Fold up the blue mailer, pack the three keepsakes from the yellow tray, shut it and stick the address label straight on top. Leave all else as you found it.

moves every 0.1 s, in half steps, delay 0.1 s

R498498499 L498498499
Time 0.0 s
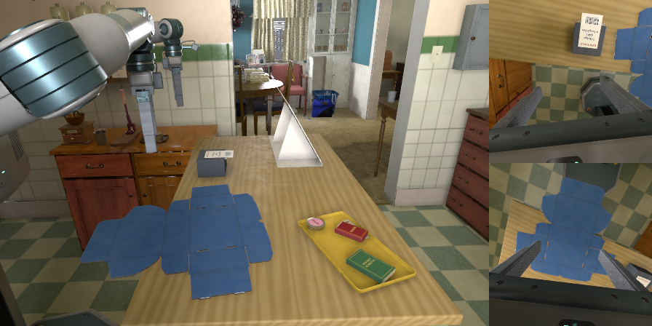C523 R439563433500600500475500597128e436510350 L432563556500600500525500403128e354508587

R498494499 L498492499
R496480498e501484503 L496480498e505482498
R496462498e502466501 L497460496e505464498
R497442496e502450501 L497442496e506448497
R497432496e501444503 L496432498e506442497
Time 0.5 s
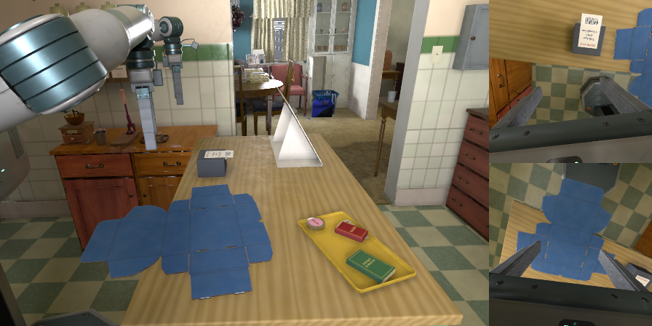C523 R439560434500600500475500597128e436507350 L432560556500600500525500403128e354506587

R499432497e501442503 L498432499e506442497
R498438499e501444503 L498436499e506442497
R498446499e501448503 L499444497e506446497
R498458499e504456502 L499458497e505454498
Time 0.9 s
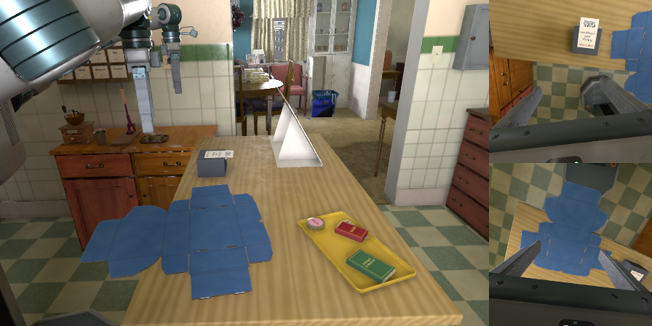C523 R439550433500600500475500597128e436497350 L432550556500600500525500403128e354496587

Re504472500 Le507472499
hold
hold
hold
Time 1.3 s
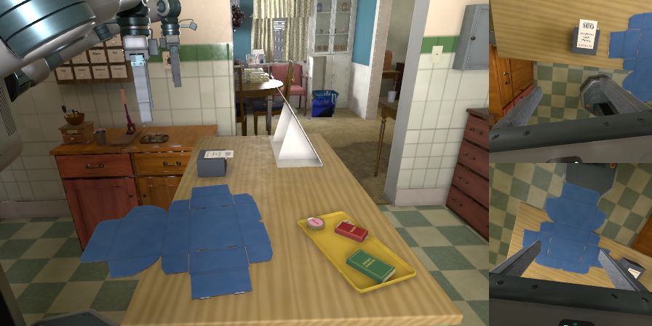C523 R439545433500600500475500597128e436492350 L432545556500600500525500403128e354490587

hold
hold
R465496524512514515460 L506496458486488497460
R432492557525528534460 L518494414468476492460
R399482589537546555460 L531490367448462491460e516518499
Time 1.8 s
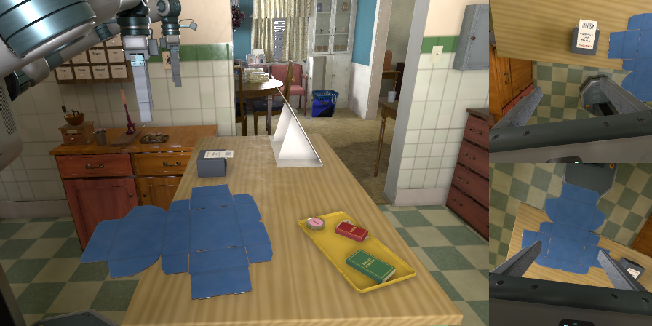C523 R437545434498600501476498597110e436492350 L432545555500600498526498404119e354490587

R384468611542558571460e516548499 L540482338433450494460e519522499
R383446620541566585460e514552498 L546468321423442500460e521528499
R394426621538568592460e513556496 L551454317415436507460e521534502
R413406615531570595470 L552436322410432516461e525534500
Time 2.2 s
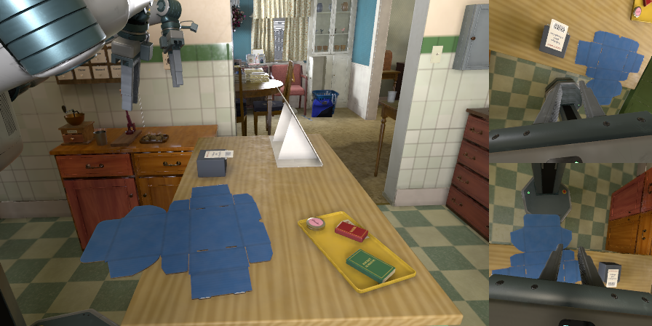C523 R421541451469591527510475596030e438498350 L438543531508594468548468419039e356493587

R434392610525570599500 L556420333408430524500
R458380602519568602500 L557406352406432532500
R480374594515566605500 L559398370406432541500
R507372585512562608500 L562392395405436548500e521536499
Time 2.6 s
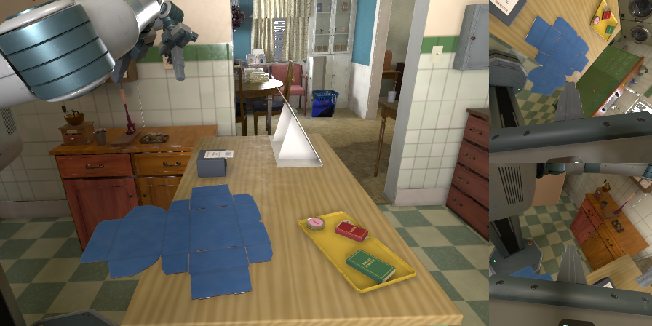C523 R408525469444561556558480579000e440505349 L447532504518570431577446465000e359498587

R530374577508560610500 L567390415407438553500
R555380567505556611500e504540493 L570392439410440557500
R577388560503554612500e502534492 L574398457409444561500
R599400552500554613500e501534489 L578408480410446564500
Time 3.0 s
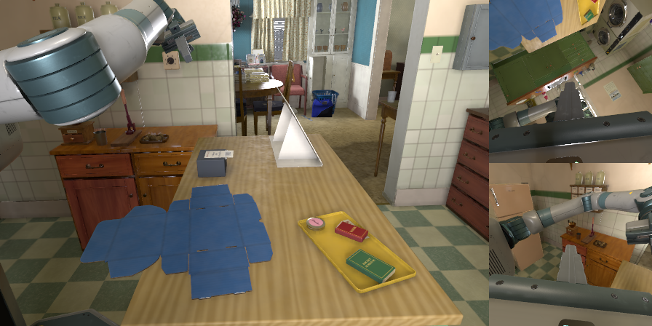C523 R411505483442522578581520554000e441512348 L458515489531537412592467519000e362503587

R618416546499552614500e502536492 L582418498411448566500
R635434535499550614500 L585434515412450569500
R649454526499548614500 L585448527411452571500
R659476515497548614500 L585466540413454572500
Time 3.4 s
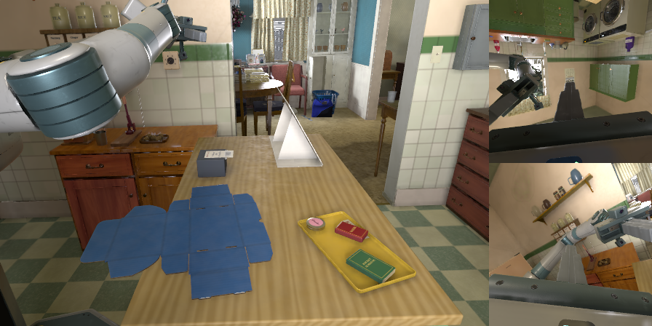C523 R429491491463492593565569532000e441516347 L471501487550508414584520550000e364506587

R664496506497548614500 L586482552413456572500
R667520495498548612500 L583502561415456573500
R669544487498548612500 L580520567415456573500
R667570474498550612500 L573540572416456574500
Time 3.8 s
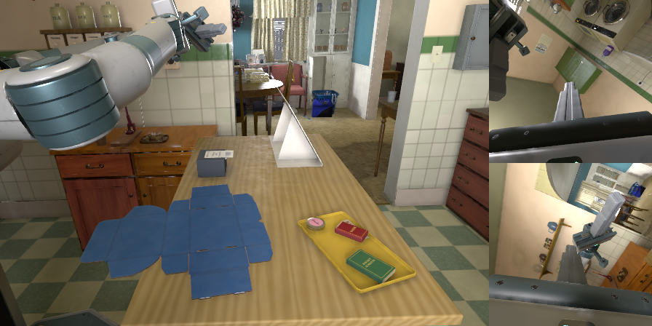C523 R455488493498480598517597520000e441519345 L486498495570494429552573544000e365509586

R661590464499550610500 L566560573418456575500
R648612451498552607500 L556580574418454575500
R633628443497552605500 L545598573420452576500
R614642433495552601500 L533616571423450575500e517528493
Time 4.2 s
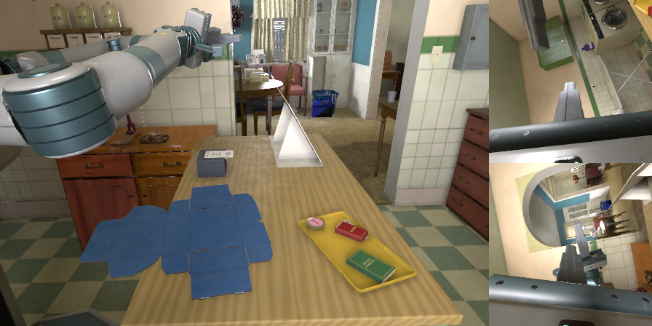C523 R482501488534491594462590522000e440521343 L497506507587499451507599509000e367512586

R595650426494554598500 L518630568424448576500e521530491
R575658417493554596500 L500640561426446577500e518526491
R555664412490554592500 L483650554428446577500
R532666404488554588500 L463658549430442578500
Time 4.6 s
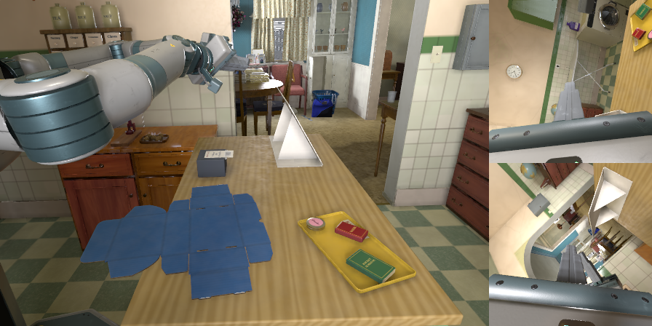C523 R500525477557520580428558538000e440522341 L502526518594522473469587462000e369517585

R510664399487554586500 L445664541434440578500
R488662394483556584500e499504497 L424664533439436579500e516516490
R470658389482556581500e499502497 L406662525445434580500e517508489
R451650386479556579500e498500499 L387652518451434581500e514500491
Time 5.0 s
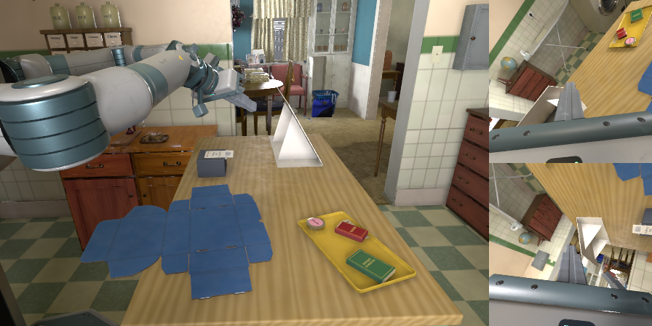C523 R504553461560554559422522559000e439524340 L495553526583554488458547422000e371521585

R435640383477554578500e499500497 L369644513458434580500e518506487
R416628380473554578500 L352626506467432580500
R399614377469554576500 L339610502474432581500
R384598376466552575500 L329592499481434580500
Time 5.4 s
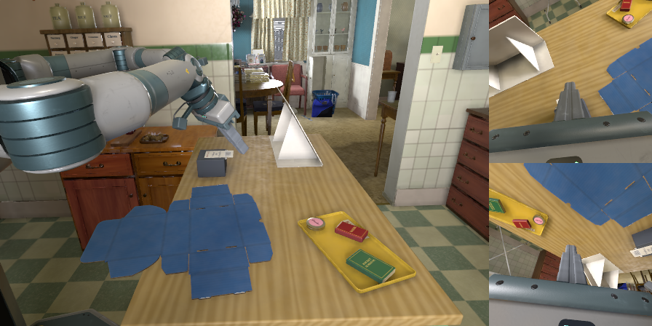C523 R495577442544583534440499580000e439524338 L476577528555584497480509403000e372521584

R379582378464550569500 L328578496486438578500e518502487
R388560394466542561500 L349560496492448568500e514502490
R406542417471532548500 L381542494495458554500e514504490
R437522447482520531500 L425524497498474535500e511508492
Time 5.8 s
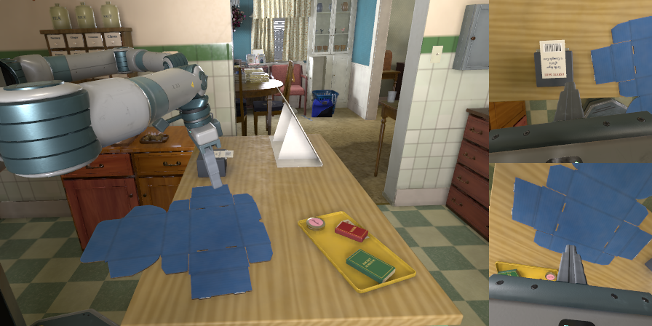C523 R476592423514599509466496594000e438525337 L449591528515599500514498401000e373522583

L461510498
hold
hold
hold
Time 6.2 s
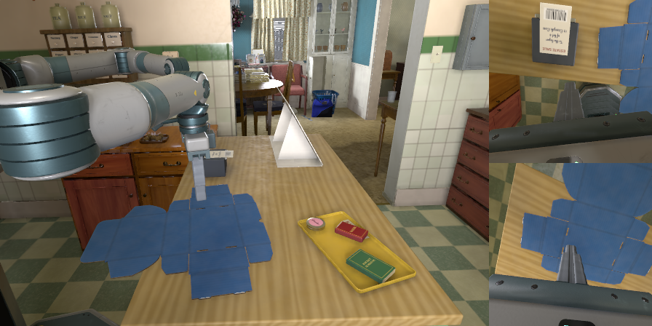C523 R469595416501600501475499597000e438525336 L440595528500600500525500403000e374523582

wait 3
R497498501
hold
hold
B503499496
B513495486
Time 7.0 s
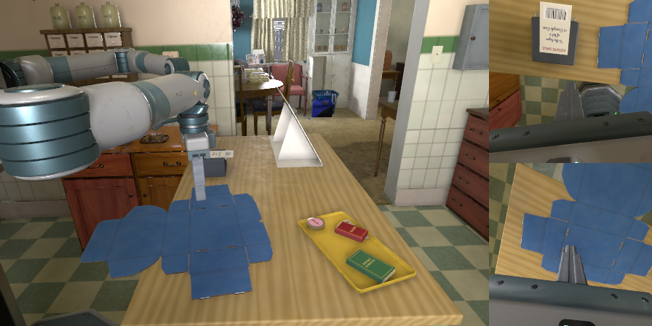C523 R469595416500600500475500597000e438525337 L440595528500600500525500403000e374523582

L499498497 B524490473
B530487467
B527488470
B517492482
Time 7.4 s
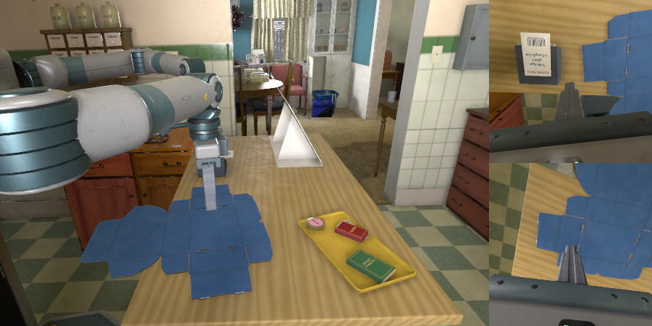C523 R479595402500600500483500598000e440526327 L458595515500600500517500402000e394523576

hold
hold
R485488508498500499500 L486494509
hold
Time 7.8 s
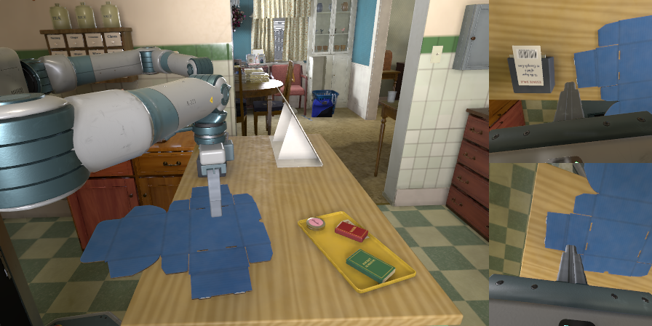C523 R479594398501600501485500599000e441525321 L461594512500600500515500401000e402522573

hold
hold
R499500497
hold
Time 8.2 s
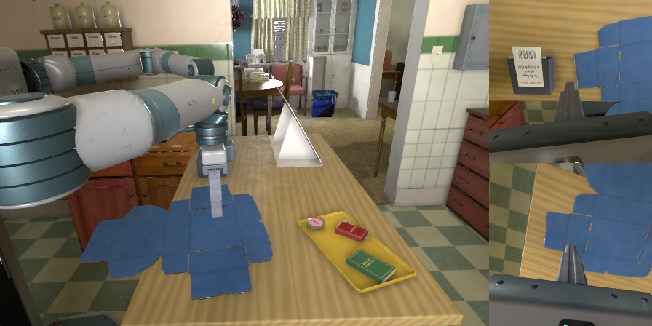C523 R480595398500600500485500599000e441525322 L463595511500600500515500401000e403523572

hold
hold
hold
hold
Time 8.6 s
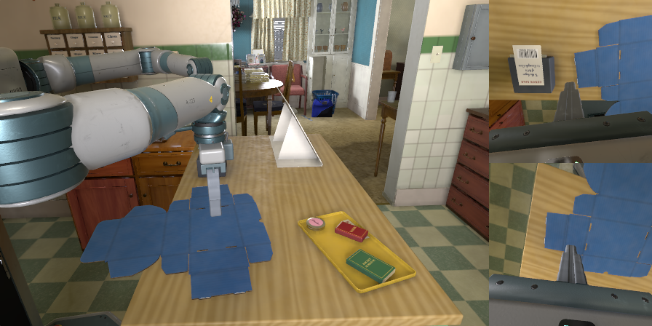C523 R480595398500600500485500599000e441525322 L462594512500600500515500401000e402523572

hold
R518518496 L518518487
R540538492 L543538473498500499500
R565562489503500499500 L570562457
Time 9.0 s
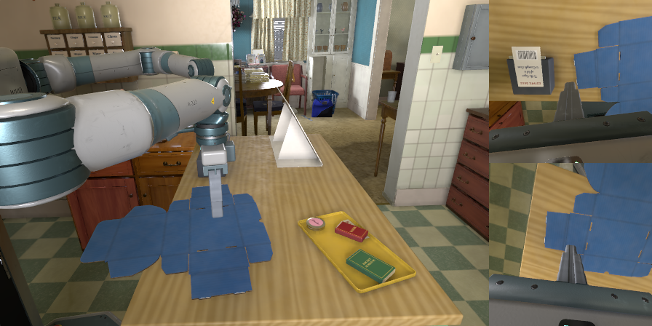C523 R481596398500600500485500599000e441526322 L463596511500600500515500401000e403523572

R583576484504500500500 L588574449496500498500
R588584483 L594582445496500498500
R590586484504500500500 L593582443496500498500
R576588488 L584586447496500498500e561550413
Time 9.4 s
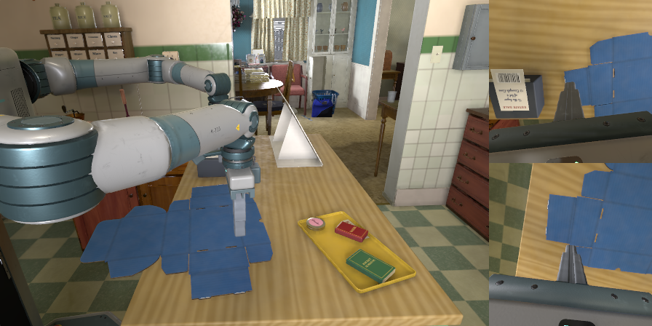C523 R494609395499600502485498599000e443532325 L478608503500600498515498401000e413530562

R562588494e515546544 L572586452
R538582502e512540538 L548584464
R518572509 L526578473
R504548509 L510554485
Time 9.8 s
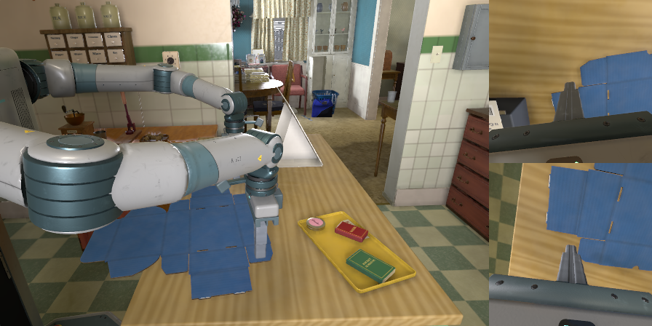C523 R504623394498600503485496599000e446540332 L489622495499600497515497401000e421538549

R499524506 L501528494499500497500
hold
hold
hold
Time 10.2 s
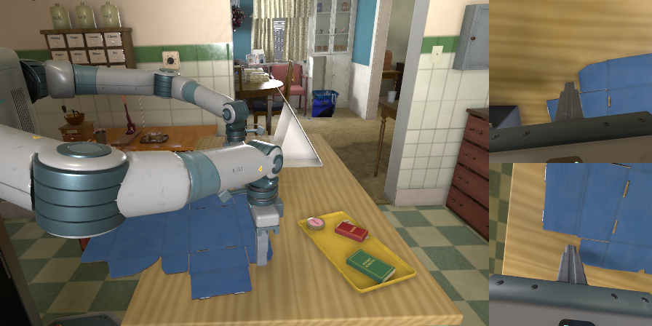C523 R505628395499600503485497599000e446543334 L490628494500600497515497401000e422542546

hold
R497506505496500498500 L500506496504500500500
R497514510495502497500 L501514494506502501500
R497520510 L500520491
R499520506496500498500 L498520495
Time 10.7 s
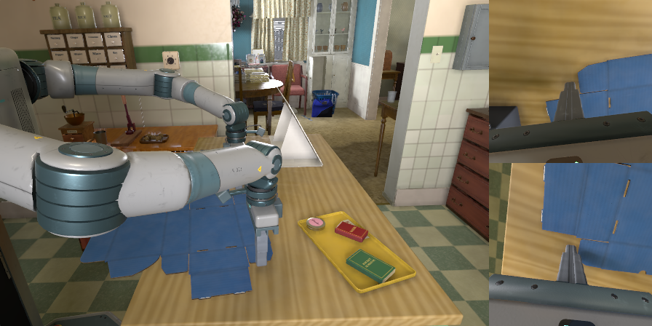C523 R505629396500600502485498599000e446543334 L490629493500600498515498401000e423542545

R498518504 L499518497
R496514503 L498514499
L498510499
hold
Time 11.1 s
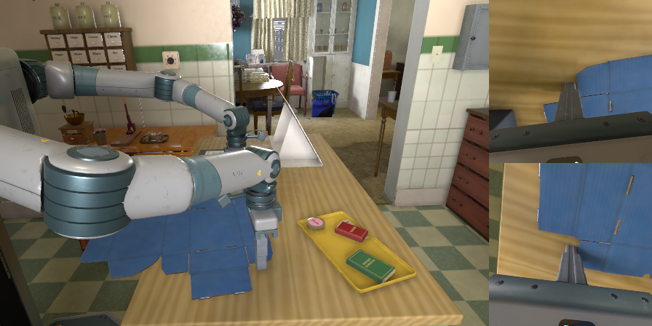C523 R505632397500600500485500599000e447545336 L490632493500600499514499401000e424544543

hold
R497500501496500500500 L498500499504500500500
R496496503493500501500 L499496497508500502500
R497494505491500500500 L498496495508500502500
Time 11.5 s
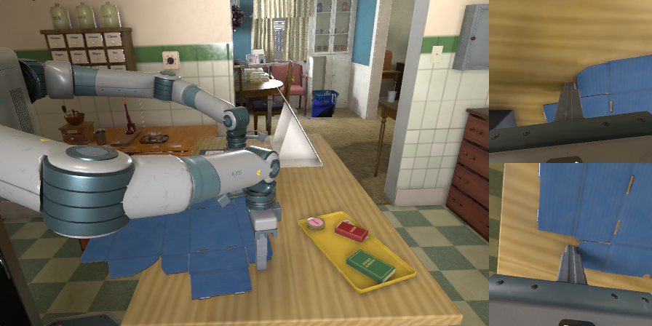C523 R505632397501600500485500599000e447545336 L490632493500600500514500401000e424544543

R495496509494500499500 L498496490506500501500
R496496512 L499496488504500500500
R494496511 L499496488
R495496509498500499500 L497496492
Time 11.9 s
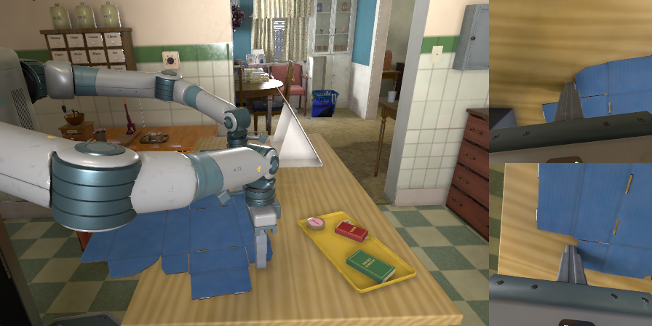C523 R505632398501600496485504599000e448544339 L490632491499600504514504401000e426543540

R495494509 L499496493
R497492510498500499500 L499494493500500500500
R496490512498500499500 L500490491501500498500
R496486512498500499500 L498486490503500499500
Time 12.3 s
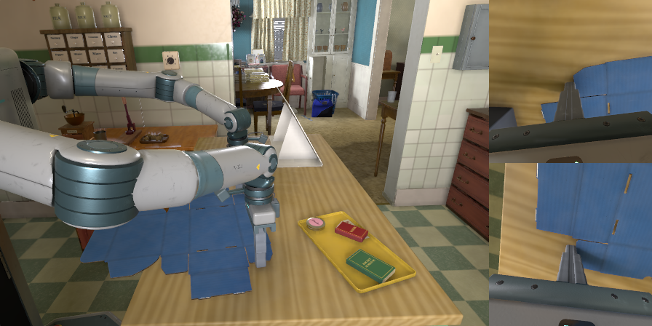C523 R504631398501600494485506599000e448544340 L490632491499600506515506401000e426543539

R496484512498500499500 L498482490503500499500
R496480512496500500500 L499478488504500500500
R495476513496500500500 L499476488504500500500
R494474515494498499500 L500476487504500500500
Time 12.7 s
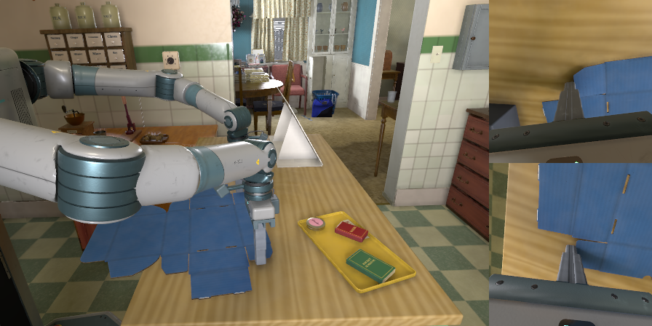C523 R504630398502600491486509599000e449543341 L490630491499600509515509402000e427542537

R496472516494498499500 L499474484504500500500
R495474518494498499500 L499474484506502501500
R494474520494500499500 L500472482506502501500
R494476520494500499500 L501474480506502501500
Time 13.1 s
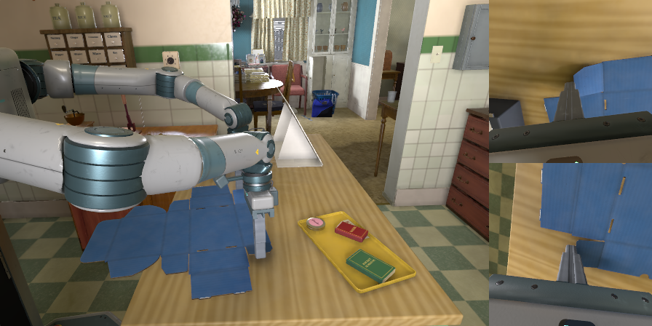C523 R504625399502599486485514598000e450540344 L490626490498599514515514402000e429539534

R494478520 L501478480504500500500
R496490512e505492516 L499490488
R497504501506500501500 L498504499495500497500
R497518492511500501500 L495520509490500497500
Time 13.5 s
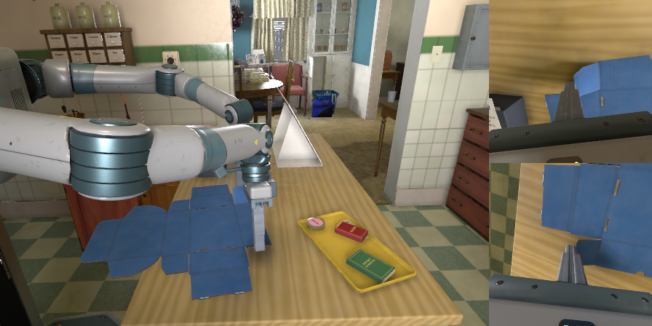C523 R504622401503598482486518597000e451538347 L491622488497598518515518403000e430537531

R498528486515500501500 L494528515484500496500
R499532484523498503500 L494532520475502496500
R501532480531500505500 L493532521469500495500
R500532482529500504500 L494532520471500496500e470528554
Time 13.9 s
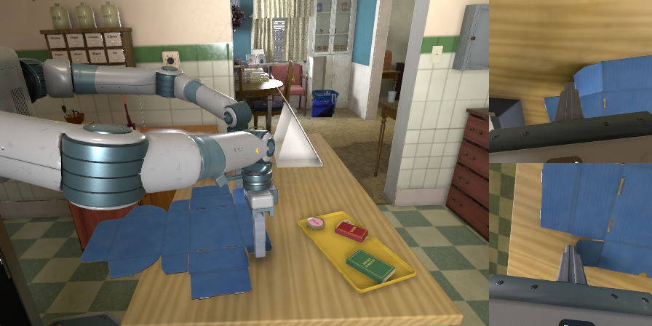C523 R504626399502599489485511598000e450540342 L490626490498599511515511402000e428540536

R500530487521500502500 L495530513477500497500e481526533
R498522495513500500500 L497522505e491518513
Le496514503
hold
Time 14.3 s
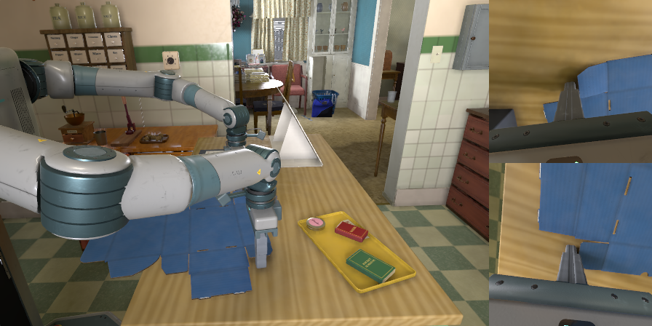C523 R505631397500600503485497599000e446545335 L490631492500600497515497401000e423544544

R498500499500500500500
hold
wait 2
R495498504 L497500496
R494498511499500502500 L497500492
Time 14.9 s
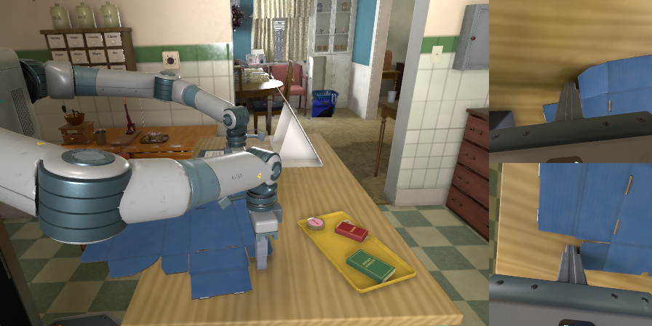C523 R505632397500600504485496599000e446546334 L490632492500600496515496401000e423544545

R493498514 L499498488
R494496515 L500498487
R496490512504500500500 L500492487496500498500
R497482510509500500500 L499482488492500498500
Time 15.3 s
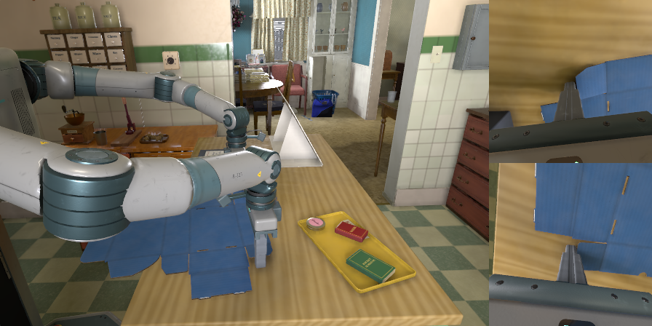C523 R504632398499600503485496599000e447546336 L490632491500600496515496401000e423545544

R495470513511500501500 L498470486490500497500
R494462520511500501500 L500462482488500498500
R492456528512500502500 L502458474488500498500
R492456537512500502500e505486507 L502456465488500498500
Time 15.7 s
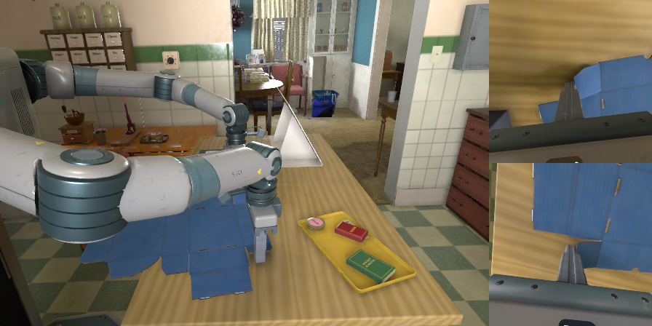C523 R504628400499600508485492599000e446545334 L490629489501600492515492401000e423544545

R490458545512500502500e507488513 L503458454488500498500
R490464554514500503500e509492518 L505462446486500497500
R489474560514500503500 L506474440486500497500
R488484562515500501500 L509484439486500497500
